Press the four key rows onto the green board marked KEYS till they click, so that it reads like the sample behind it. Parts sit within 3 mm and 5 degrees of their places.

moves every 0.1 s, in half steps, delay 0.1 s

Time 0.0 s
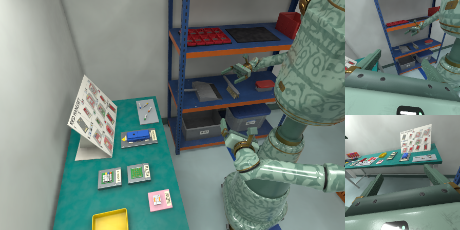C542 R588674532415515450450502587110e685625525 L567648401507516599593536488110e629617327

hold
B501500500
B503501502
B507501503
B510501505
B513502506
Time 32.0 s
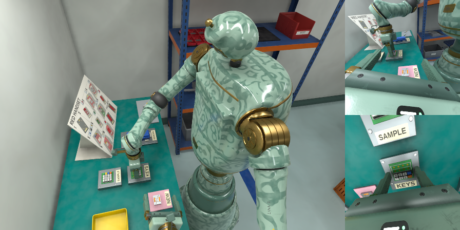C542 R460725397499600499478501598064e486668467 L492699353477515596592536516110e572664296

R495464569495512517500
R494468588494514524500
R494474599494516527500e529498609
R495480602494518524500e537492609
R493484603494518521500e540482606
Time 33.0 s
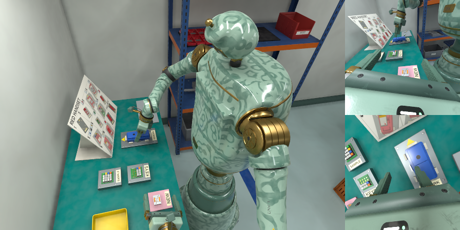C542 R458713445462592494505509599064e501659518 L492699353477515596592536516110e572664296

R498496608498516511500
R498498608499518510500
R498500608502518507500
R499502606502518504500
R499504609503518503500
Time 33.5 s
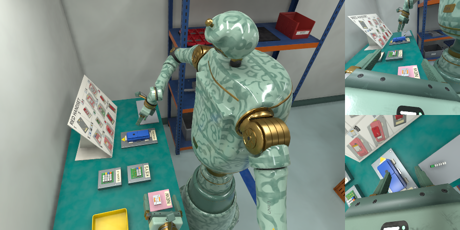C542 R456712478452588500522511597064e512634539 L492699353477515596592536516110e572664296

R499506609504518501500
R500506608506518500500
R502508609507520498500
R502512606507520498500
R502516603508518497500
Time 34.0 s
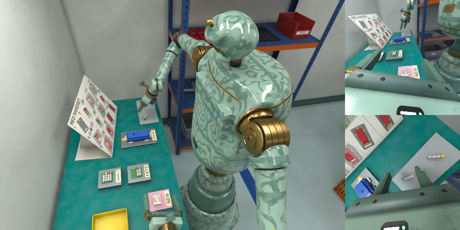C542 R456714504453588511537508593064e515620544 L492699353477516596592536516110e572664296

R503520596508516494500
R504522581507512496500
R503524564506510497500
R501522540
R501522523
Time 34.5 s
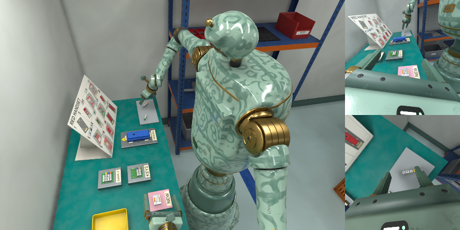C542 R457720528458588523549501587064e515615544 L492699353477516596592536516110e572664296

hold
R501504501
hold
hold
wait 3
R504514501501502499494
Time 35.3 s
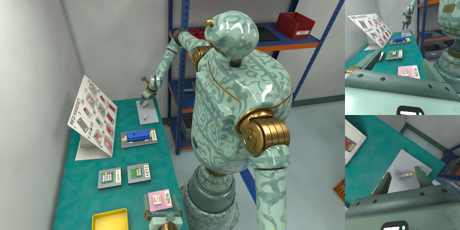C542 R457723531458588523550501587064e515617544 L492699353477516596592536516110e572664296

R506528503
R506530503
R504524501
R501514499
R501506499
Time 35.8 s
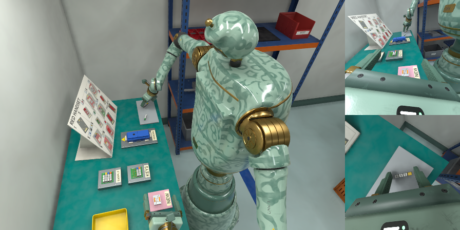C542 R458729531459588524550500586058e516623544 L492699353477516596592536516110e572664296

R500502500
hold
hold
R500498500500502500477
hold
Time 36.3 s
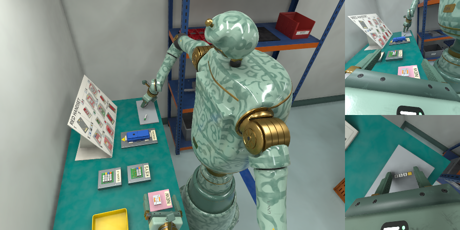C542 R458730531459588524550500586058e516624543 L492699353477516596592536516110e572664296

R500500500500500500500
hold
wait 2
R501482490500498500500
R501466476499496499500
R500462450496492499500
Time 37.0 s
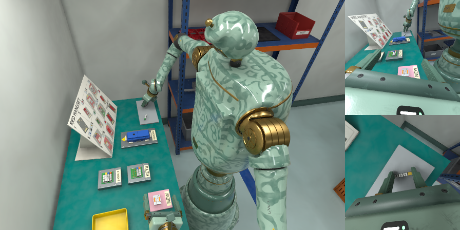C542 R458729530459588524550500586046e516623544 L492699353477516596592536516110e572664296

R499464428493488499500
R499466408493484499500
R500472398490482499500
R500478392490482499500
R500482392493480499500
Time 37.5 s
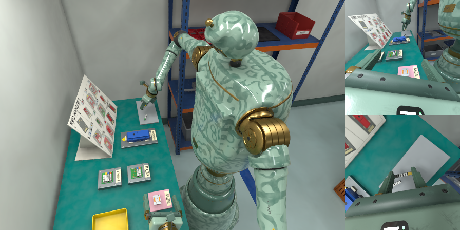C542 R458719510458590514540504592046e515621544 L492699353477516596592536516110e572664296

R500486392494480500500
R498488394494482500500
R498490391496482502500
R498490391496480502500
R501492391496480502500
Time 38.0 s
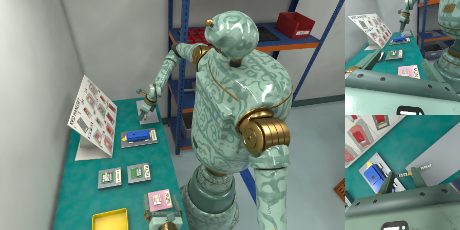C542 R458715481457590502523509597046e512636539 L492699353477516596592536516110e572664296

R501496394499482501500
R501498394500482503500
R500496392500482503500
R501498394500484503500
R500500395503484503500
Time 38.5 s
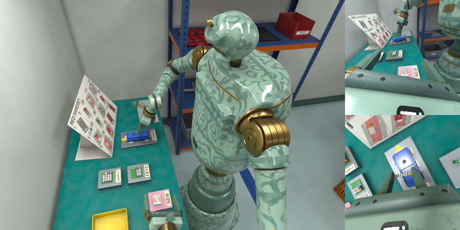C542 R458714451456589493504510599046e505657523 L492699353477516596592536516110e572664296

R500502395504484504500
R500504395504484504500
R501506397506484503500
R501508397506484503500
R501512402506486503500
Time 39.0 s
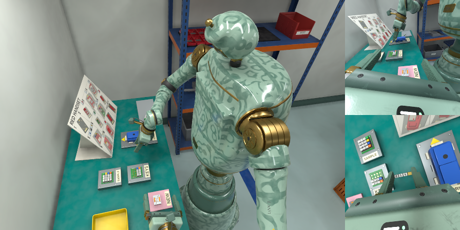C542 R458715422454588490489506599046e498671498 L492699353477516596592536516110e572664296

R500516409506488503500
R502518422504490501500
R501520441504492501500
R500522462
R501522479
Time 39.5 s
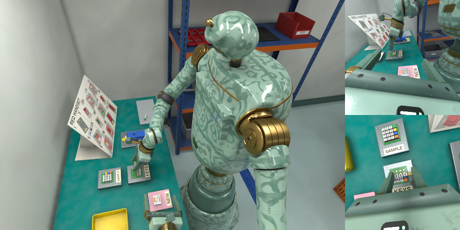C542 R458719399454588490478499598046e494674476 L492699353477516596592536516110e572664296

hold
R501502499
R500500500
hold
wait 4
R501506501497500500500
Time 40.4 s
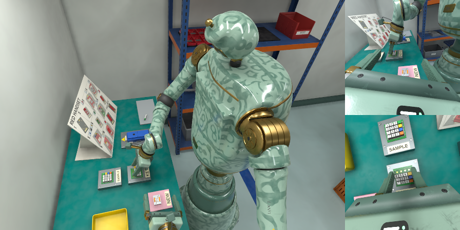C542 R458722396454588490478500598046e495675473 L492699353477516596592536516110e572664296

R500514503
R500514503
R500510500
R501508499
R501508501
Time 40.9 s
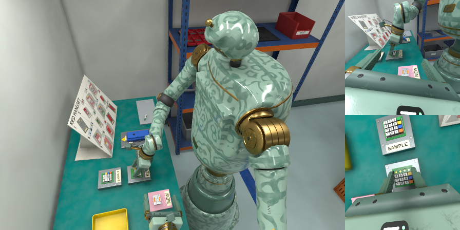C542 R458725396453588489478501598046e495675474 L492699353477516596592536516110e572664296

R501508501
R501510501
R501510501
hold
R500504503
R500498503
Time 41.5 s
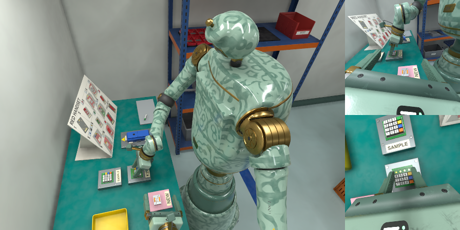C542 R458726396453588489478501598046e495675474 L492699353477516596592536516110e572664296

R501496501
hold
hold
R500498500
R499498501499500499510
hold
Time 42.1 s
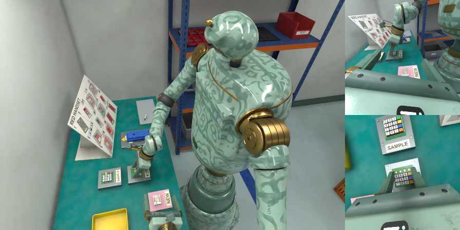C542 R458726396454588489478501598046e495675474 L492699353477516596592536516110e572664296

R500500500
hold
R501496501501500501508
R502480510
R504464523499502499500
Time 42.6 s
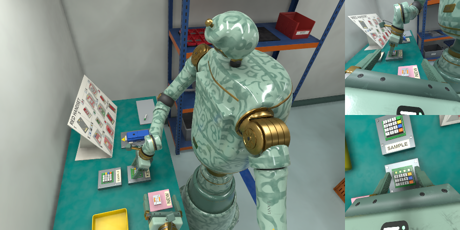C542 R458725396454588489478501598064e495675474 L492699353477516596592536516110e572664296

R503458549497504497500
R501460575497506497500
R503466593497508494500
R505476603496510493500
R505484609497510492500
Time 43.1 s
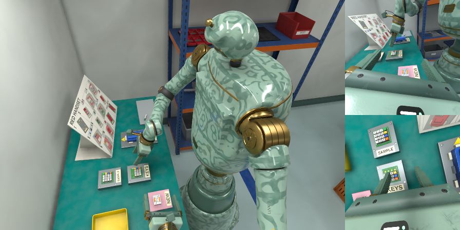C542 R458715411456589488482504598064e495673489 L492699353477515596592536516110e572664296

R503488613500510489500
R505492612500512486500
R505496612500512486500
R506500610499510483500
R508502612501510482500
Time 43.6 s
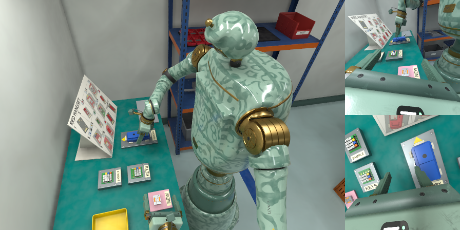C542 R460712444466593491494508600064e501656521 L492699353477515596592536516110e572664296

R508504614501512482500
R508506612502512480500
R508510612504510479500
R508514612505510477500
R507518606505510477500
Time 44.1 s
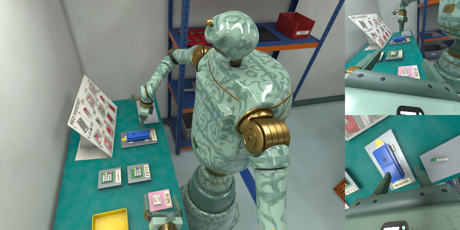C542 R461714472481598495504506600064e507640535 L492699353477515596592536516110e572664296

R507522597506510479500
R508526585505508483500
R505526565504504487500
R503526541
R504526523501502499500
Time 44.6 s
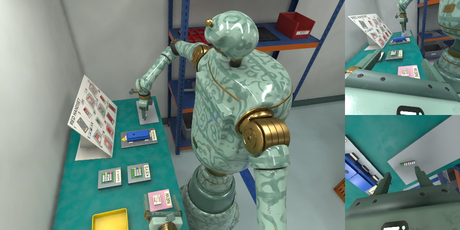C542 R463721496498600499512501599064e510630540 L492699353477516596592536516110e572664296

R502516510501502499500
hold
hold
hold
hold
hold
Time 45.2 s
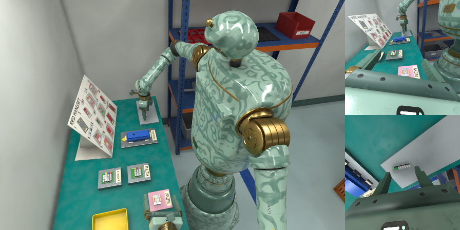C542 R463724499500600500513500599064e510631540 L492699353477516596592536516110e572664296

hold
R503514500500500500494
R504526498
R503528500
R503524500
R501514499
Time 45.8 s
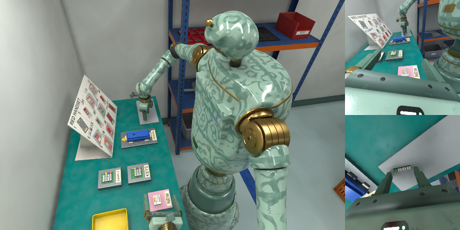C542 R463729499500600500513500599058e510634539 L492699353477516596592536516110e572664296

R500506500
hold
hold
R501500499499500501477
hold
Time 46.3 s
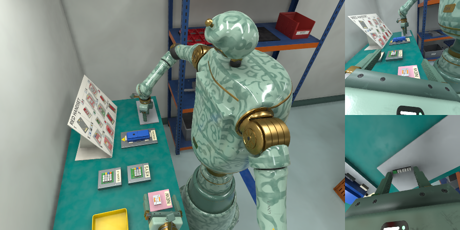C542 R463731499500600500513500599057e510636538 L492699353477516596592536516110e572664296

R500498500500500500500
hold
R500500500
hold
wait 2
R500482492499504501500
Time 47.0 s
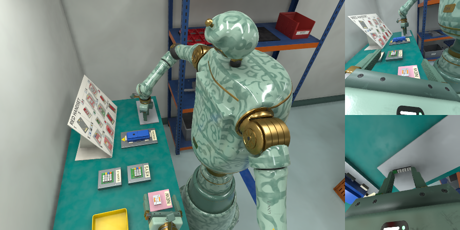C542 R463731499500600500513500599046e510636538 L492699353477516596592536516110e572664296

R499464480499510504500
R495458459497526509500
R491460439495544511500
R491468428492554512500
R489472424490560513500
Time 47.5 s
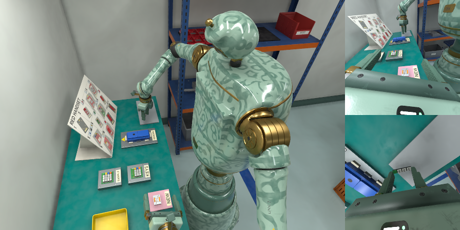C542 R462723491494600498532504595046e510634539 L492699353477516596592536516110e572664296

R489478421488564513500
R491482420486564512500
R492486421486564506500
R491488420485564505500e487562458
R492490421485564505500
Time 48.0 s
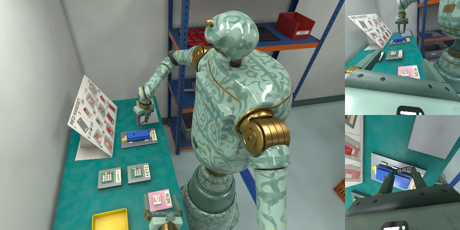C542 R459716467481598495582519555046e506648530 L492699353477516596592536516110e572664296

R493492422484564502500
R495492421484564499500
R495494421486562498500
R495498421487562496500
R495498421486564495500
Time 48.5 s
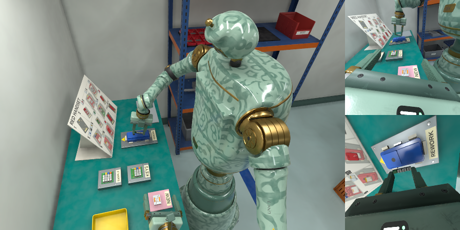C542 R458714445478597494598522497046e500663512 L492699353477516596592536516110e572664296

R495498421487564493500
R495500421488564492500
R496502419488564489500
R498504421490564488500
R498506421494564486500
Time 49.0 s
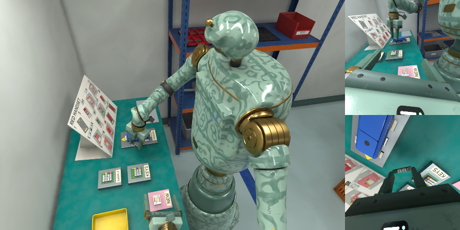C542 R456715426482598495582512445046e496671494 L492699353477516596592536516110e572664296

R498508421495564485500
R498510424497560486500
R498514426498556487500
R499520434500546489500
R500522445501534490500
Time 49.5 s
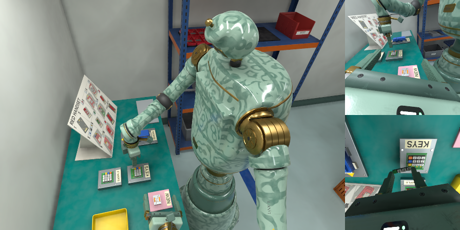C542 R456718404495600499539501408046e493673468 L492699353477516596592536516110e572664296

R500524465501520496500
R499522483500508500500
R498514496
hold
hold
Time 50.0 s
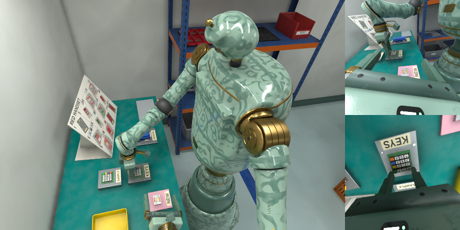C542 R455723395499600500522500403046e493672458 L492699353477516596592536516110e572664296

hold
hold
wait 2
R500508500
R499514499499502499500
R500514500
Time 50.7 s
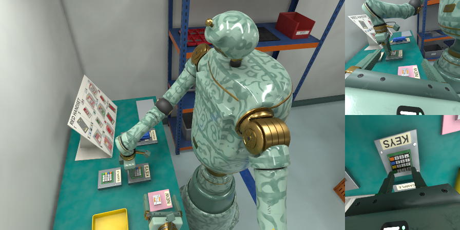C542 R455725395499600500523500403046e493672458 L492699353477516596592536516110e572664296

R500510500
R500508500
R500508500
R501510501
R500510500
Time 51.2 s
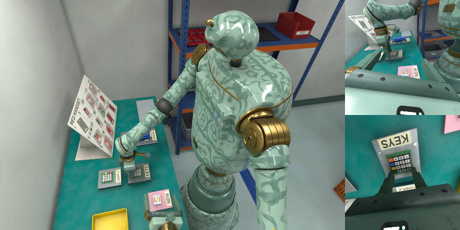C542 R455727395500600499522499402046e493672457 L492699353477516596592536516110e572664296

hold
hold
R500504500
R500498500
hold
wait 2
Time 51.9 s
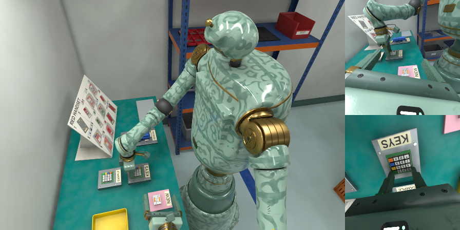C542 R455727395500600500522500402046e493672457 L492699353477516596592536516110e572664296

hold
hold
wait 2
R500500500499500501510
hold
hold
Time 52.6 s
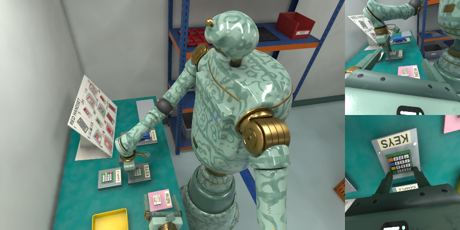C542 R455727395500600499522499402056e493672457 L492699353477516596592536516110e572664296

hold
R501496501500500500508
R501480501
R501460501500500500540
R503440503497500506540
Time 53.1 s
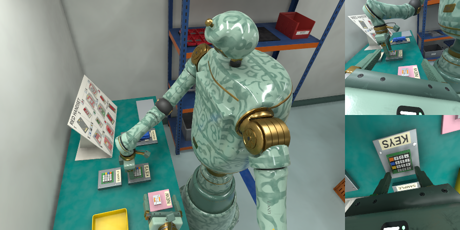C542 R455724395500600499522499402078e493672458 L492699353477516596592536516110e572664296

R504430504492500512517
R504434504485500519500
R503440503481500523500
R501450501478500526500
R501458501478500523500
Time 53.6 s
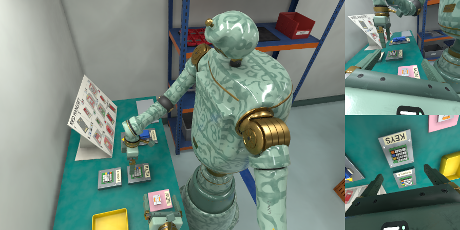C542 R456705396482597484523489403110e495675468 L492699353477515596592536516110e572664296

R501466501479500522500
R501472501484500520500
R503478500488500516500
R501484499490500510500
R500492500495498506500
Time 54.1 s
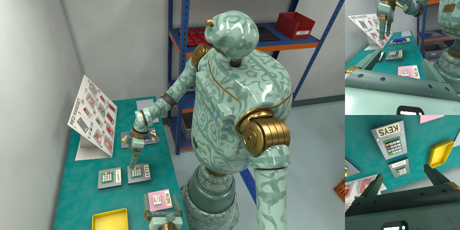C542 R456699396467590471525479406110e498677475 L492699353477515596592536516110e572664296

hold
hold
hold
hold
hold
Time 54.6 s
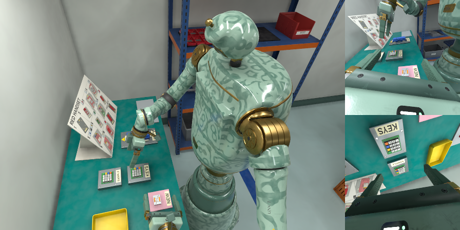C542 R456698396466589470526478406110e498677476 L492699353477516596592536516110e572664296

hold
hold
hold
hold
hold
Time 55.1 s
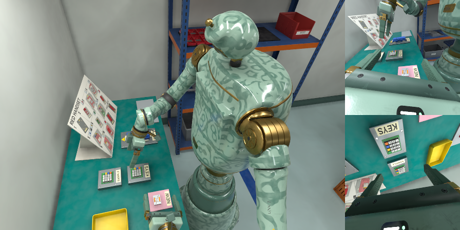C542 R456698396466589470526478406110e498677476 L492699353477516596592536516110e572664296

done
